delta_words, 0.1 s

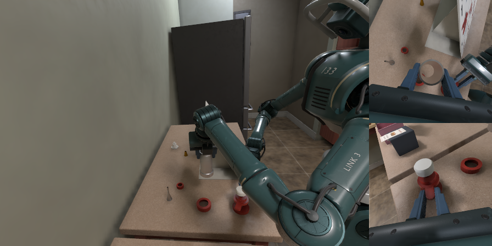R 178 508 540, -44 52 -74, -86 0 51, 19. L 44 353 568, -1 87 49, 100 2 -1, 45. Base. Camera 555, -4 36 93, 100 10 0

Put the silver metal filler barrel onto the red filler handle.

R right 0 tipaway 0 close 19 L right 38 down 1 near 37 cw 1 tipright 1 close 10 B500500500
